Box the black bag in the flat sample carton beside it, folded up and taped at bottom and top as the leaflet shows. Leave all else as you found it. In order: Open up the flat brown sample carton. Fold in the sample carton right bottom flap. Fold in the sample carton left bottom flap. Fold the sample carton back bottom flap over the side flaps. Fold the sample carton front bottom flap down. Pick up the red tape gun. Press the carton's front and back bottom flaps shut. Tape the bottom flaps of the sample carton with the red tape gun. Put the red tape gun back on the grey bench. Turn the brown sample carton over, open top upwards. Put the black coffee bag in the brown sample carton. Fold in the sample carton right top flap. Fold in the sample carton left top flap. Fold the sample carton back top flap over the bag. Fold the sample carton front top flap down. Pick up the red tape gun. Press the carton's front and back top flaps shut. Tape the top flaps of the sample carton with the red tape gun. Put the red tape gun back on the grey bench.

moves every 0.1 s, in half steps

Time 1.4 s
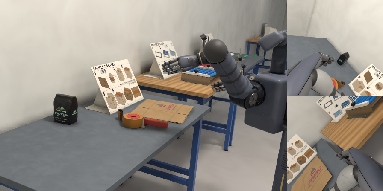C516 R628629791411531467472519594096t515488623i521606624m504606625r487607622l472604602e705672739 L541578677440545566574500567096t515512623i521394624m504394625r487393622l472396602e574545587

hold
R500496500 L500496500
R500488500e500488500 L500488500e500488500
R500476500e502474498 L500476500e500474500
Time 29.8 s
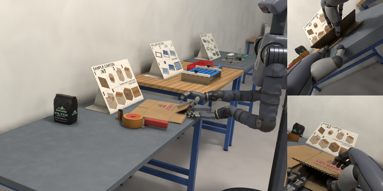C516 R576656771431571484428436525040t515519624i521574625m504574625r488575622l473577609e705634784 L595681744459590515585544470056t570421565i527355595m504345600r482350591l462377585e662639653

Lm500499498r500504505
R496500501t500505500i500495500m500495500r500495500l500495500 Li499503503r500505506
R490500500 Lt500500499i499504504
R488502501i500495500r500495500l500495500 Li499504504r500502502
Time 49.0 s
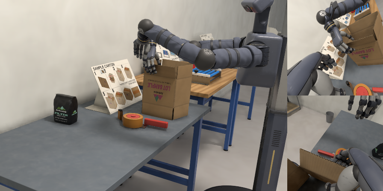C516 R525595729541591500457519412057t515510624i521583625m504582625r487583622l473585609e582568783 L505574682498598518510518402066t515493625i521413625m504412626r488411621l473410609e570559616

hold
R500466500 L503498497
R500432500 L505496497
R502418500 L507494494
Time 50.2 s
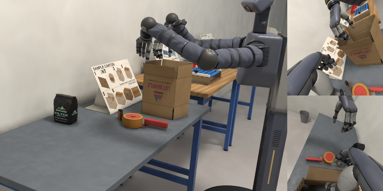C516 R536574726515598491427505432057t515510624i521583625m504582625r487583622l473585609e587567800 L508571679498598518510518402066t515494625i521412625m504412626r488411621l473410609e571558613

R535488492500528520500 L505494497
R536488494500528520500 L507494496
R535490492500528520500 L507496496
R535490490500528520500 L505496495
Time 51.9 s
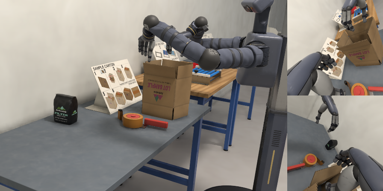C516 R549569723480598493407479469057t515510624i521583625m504582625r487583622l473585609e589566805 L511569678498598518509518402066t515494625i521412625m504412626r488411621l473410609e573558611

B504500465
R499500506 L497500507 B505500450
L498500511 B506500440
B507500436
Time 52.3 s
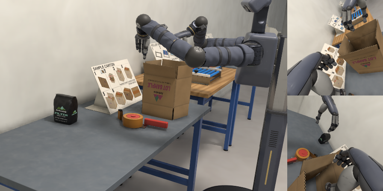C516 R550569740480598496404479482057t515510624i521583625m504582625r487583622l473585609e601566816 L505569701501598518496518402066t515494625i521412625m504412626r488411621l473410609e558558626

B507500438
L502500498 B506500446
B505500459
B503500476
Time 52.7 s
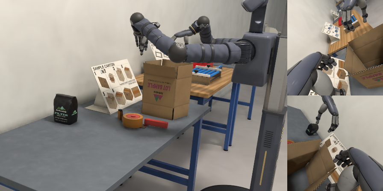C516 R554569761479598499402479498057t515510624i521583625m504582625r487583622l473585609e617566826 L504569730504598517479517404066t515494625i521412625m504412626r488411621l473410609e543558646

L499500494
R499500494 L500498492
hold
hold
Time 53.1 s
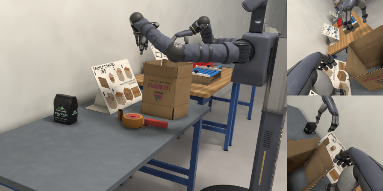C516 R555569762479598500402479499057t515510624i521583625m504582625r487583622l473585609e618566827 L504569731504598517478518404066t515494625i521412625m504412626r488411621l473410609e542558648

hold
hold
hold
R502498498
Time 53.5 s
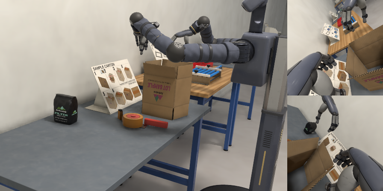C516 R555569762479598500402479499057t515510624i521583625m504582625r487583622l473585609e618566827 L504569731504598517478518404066t515494625i521412625m504412626r488411621l473410609e542558648

hold
L500500500
R504502491500506502500t500494500i500506500m500507500r500506500l500503500 L499504506498502500500
R516504462502518510500t500486500i500514500m500515500r500515500l500510498 L496514521496506501500
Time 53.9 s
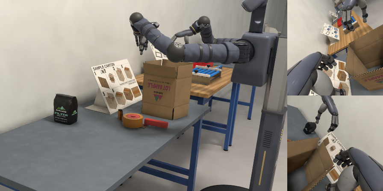C516 R555569761479598500402479501059t515510624i521584625m504584625r487584622l472586609e617566826 L504570732504599517477517404066t515494625i521412625m504412626r488411621l473410609e541558648

R525504435504528518500t500479499i500518500m500522500r500520500l500516495e458464456 L495520532494508501500
R527504427504532520500t500483499i500514500m500518500e452432447 L493524534492510502500
R527504427504532520500r500509499l500509495e452424437 L493524534493512504500
R529504428504532520500i500504499r500504500l499506497e451420416 L494524538493510504500
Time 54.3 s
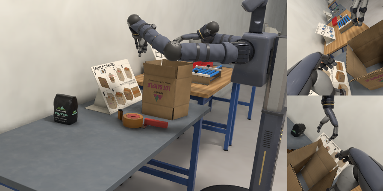C516 R560570746466594509409465522096t515489623i521603625m504606626r487604622l473600605e608554815 L502575739504599511470512405066t515494625i521412625m504412626r488411621l473410609e539558658

R524504442503526516500t500499500i500503499r500503500e464422420 L497520531495508503500
R512502469502514508500e484454454 L499512516496504501500
hold
hold
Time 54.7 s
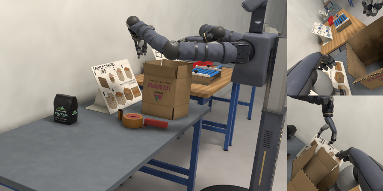C516 R563571738460591516415457532096t515488623i521606624m504607626r487607622l472604602e603544804 L502578743503600508466509406066t515494625i521412625m504412626r488411621l473410609e538558663

hold
L500498500
hold
R502500498
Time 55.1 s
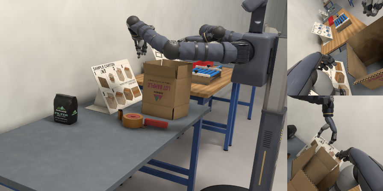C516 R563571739461591515415458532096t515488623i521606624m504607626r487607622l472604602e603544804 L502577743503600508467509406066t515494625i521412625m504412626r488411621l473410609e538557663

hold
hold
R498528502500496500500e506490509 L506528490500498500500
R495556503500492500500e512480516 L512556481500494500500
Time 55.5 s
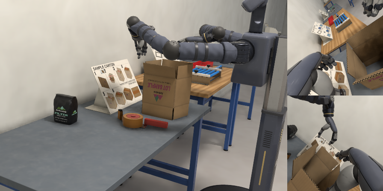C516 R563573739461591515415458531096t515488623i521606624m504607625r487607622l472604602e603543804 L502580743503600508467509406066t515494625i521412625m504412626r488411621l473410609e539559661

R487558505e509482514 L514558481500494500500
R479546509e508480507 L517546486
R467526517497500497500e513474512 L534526487
R454510522496500493500e512488520 L547508482
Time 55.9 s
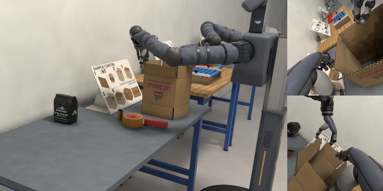C516 R558583741461591513414459529096t515487623i521606624m504607625r487607622l472604602e605538807 L507590739503600508470508405067t515494625i521412625m504412626r488411621l473410609e541565652

R456508522496500491500e508506519 L545502482
R463514516496500489500t500503501e505512515 L537510484
R468520513496500489500t501505502 L530514487
R474522512496500489500t501507503 L525518491
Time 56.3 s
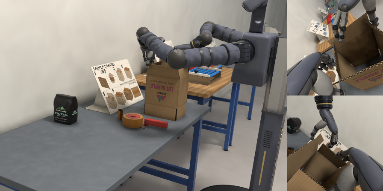C516 R550586744469595510410468531096t514482621i521606624m504607625r487607622l472604602e607540810 L515591735502600509470509405066t515494625i519412625m504412626r488411621l473410609e543566644

R485516507t501509503 L515514495i502500500
Rt502509503 Li503500500
Rt502509503
Rt502509503
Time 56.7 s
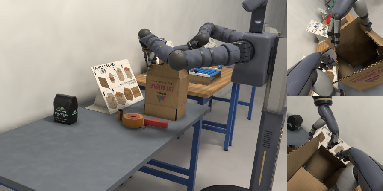C516 R548588745473596509409471531096t514485622i521606624m504607625r487607622l472604602e607541811 L517592734502600509470509405066t515494625i520412625m504412626r488411621l473410609e544566643

Rt502509503
Rt502509503
Li503500501
hold
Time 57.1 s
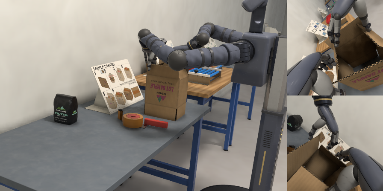C516 R548588745473596509409471531096t515488623i521606624m504607625r487607622l472604602e607541811 L517593734502600509470509405067t515494625i520412625m504412626r488411621l473410609e544566643

Rt502507502
R491508504499500494500t502507502 L508510498
R483516508497502488500 L518518496
R482522510495504485500 L517522494i502500500
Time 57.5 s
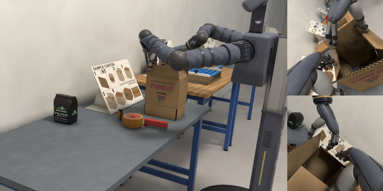C516 R547590746478597508408476532096t515488623i521606624m504607625r487607622l472604602e607542811 L519594734502600509470509405066t515494625i521413626m504412626r488411621l473410609e545567641

R484526510495504485500 L513520495
R486530511494504483500t502506502 L508514498
R490534510492504481500 L504506499i502500500
R494536510492504481500t501504501 L502480500i502500499
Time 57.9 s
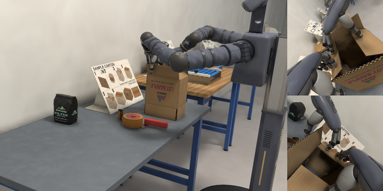C516 R544595748492600503407491535096t516491624i521606624m504607625r487607622l472604602e606546812 L520596733502600509470509405066t515494625i522412626m504412626r488411621l473410609e545568640

R495536507494504483500t501502501 L502448498i501500499
R499532506497506488500t499501500m500499500 L500428498
R501532504t499500500e497510497 L499428496500502500500i498499500
R502530502500502498500t499499500m499497501 L507454474504504499500
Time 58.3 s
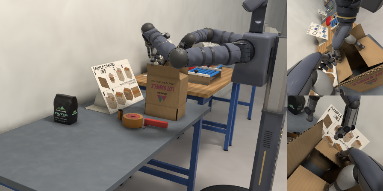C516 R544600749499600500408500538096t517493625i521606624m505608625r487607622l472604602e606549811 L521583732502600508469509405066t515494625i523412625m504412626r488411621l473410609e544563641

R504528501t499497499 L515486446507506496500
R504522499t498496499 L512502452505506497500
Rt498495498 L504502481
Rt499495498
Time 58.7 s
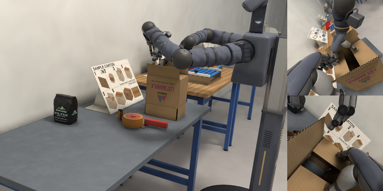C516 R544603749499600500408499539096t515492624i521606624m504607625r487607622l472604602e606550811 L523581724504599512466513407067t515494625i521412625m504412626r488411621l473410609e548563634

Rt499494498 L499502504
Rt499494498
hold
hold
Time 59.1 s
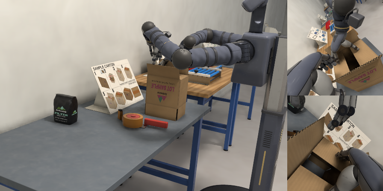C516 R544603749499600500408499539096t514487623i521606624m504606625r487607622l472604602e606550811 L523581724504599512466513407067t515494625i521412625m504412626r488411621l473410609e548563634

hold
L500500500
hold
Rt501499499
Rm499498500
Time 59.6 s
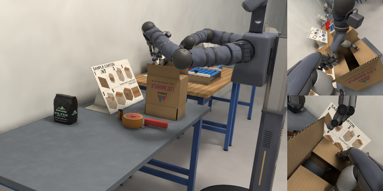C516 R544603749499600500408499539096t514487622i521606624m504607625r487607622l472604602e606550811 L523581724504599512466513407067t515494625i521412625m504412626r488411621l473410609e548563634

Rt501500500
Rt501502501 L501502494t500497500i500506501m500505500r500506500l500504500
Rt501504502m500498501 L509504465506504499500t500490500i500513501m500512500r500513500l500511500
L519504437509508496500t500490500i500512500m500512500l500511500
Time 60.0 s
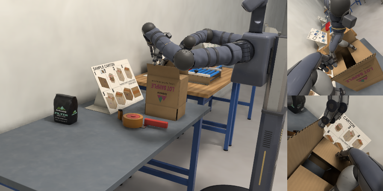C516 R544603749499600499408500538096t515487622i521606624m504607625r487607622l472604602e606550811 L525582719505599514464515408054t515489625i521420626m504419626r488420621l473418609e550563630

Rt501505501 L525504425509510496500t500490500i500504500m500505500r500505500l500504500
Rt501505501 L522512434509508496500t500498500i500503500m500503500r500503500l500503500
L513538466t500497500i500501500
Rt502505501 L507558503500502498500t500497499i500505499m500503499
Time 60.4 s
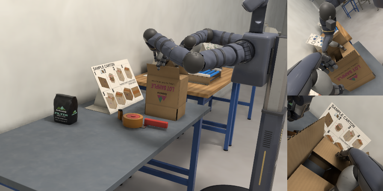C516 R544603749500600500408500539096t515489623i521606624m504608625r487607622l472604602e606550811 L529587708508598519461521411043t515483625i521425626m504424626r488424621l473422609e558564618

Rm500496501 L512536534t500489498i500507499m500504499
L520504555500500500500t500499500i499500500m500501500
Rt501502500m500496501 L529496569504500499500i500498500m500498500
Rt501501500m500495501 L530506573509500496500m500495501
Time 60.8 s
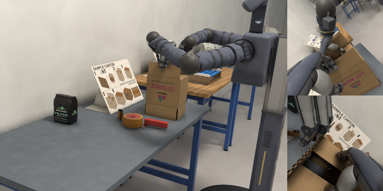C516 R544603749500600500408500539096t515491623i521606624m504608625r487607622l472604602e606550811 L534589720509597522460523411037t515480624i521426625m504428624r488425621l473423609e555566623

L522522557513500493500
L514532536515500493500m499495501
L509538521515500495500m499496501
L504542511513500495500m499497501
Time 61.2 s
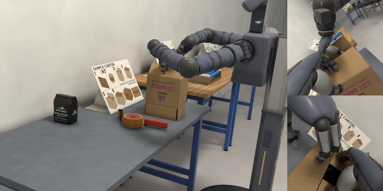C516 R544603749500600500408500539096t515490623i521606624m503607625r487607622l472604602e606550811 L537596728514594532462535414040t515481625i521426625m504425625r488425621l473423609e554571625

L501540506513500493500
L501538504511500494500i500498501
Rt502502501 L501536504509500496500m500499501
L498534502507500496500
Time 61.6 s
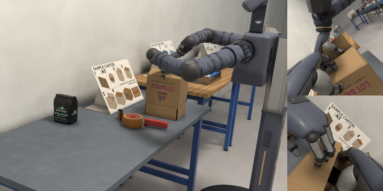C516 R544603749499600500408500539096t515490623i521606624m504606625r487607622l472604602e606550811 L538602729518589541464545418043t515481625i521424626m503421626r488425621l473423609e556574623

Rm501496501 L498530502505500497500m501502501
Rt502501500 L498526502m501504500
Rt502501500 Li500502500
Lm500505500
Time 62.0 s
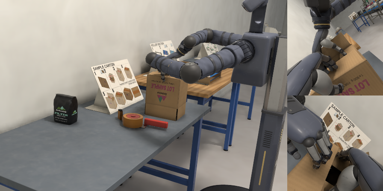C516 R544603749500600500408500539096t516490623i521606624m505606625r487607622l472604602e606550811 L538605729519588544464547420043t515481625i521424626m504421626r488425621l473423609e557576623

L500508500m500506500
Rm499496501 Li499502499m500506499
Lm500506499
Li500500499m500506499
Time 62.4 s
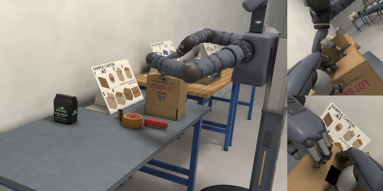C516 R544603749499600500408500539096t517490623i521606624m505606625r487607622l472604602e606550811 L538605730519588543464547419041t515481625i520426625m504423626r488425621l473423609e557576623

R502498500t500502501 Li500499500m500506499
R502464502m499497501 Lm501507499
R503430505t499500500
R504412507t499497500m500501500e509452502
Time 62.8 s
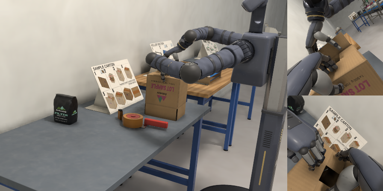C516 R544593750500600500408500539096t516492623i521606624m504603626r487607622l472604602e607547812 L538605730519588543464547419041t515481625i521425625m504424625r488425621l473423609e557576623

R510414516500502500500t499496499m500503499e514452509 Lm500506499
R522428544e530462532 Lm500506499
R534450570500502500500m500502499e545478556
R539484586e556496570
